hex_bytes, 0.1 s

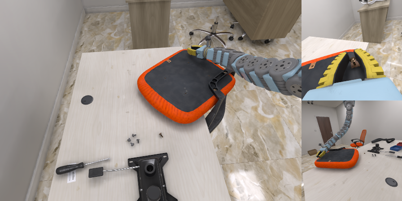R 247 745 1025, -57 34 75, 80 0 61, 16. Base. Camera 854, -1 78 63, 100 2 0

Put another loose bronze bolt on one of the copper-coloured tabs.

800800800800800800DBC800800800
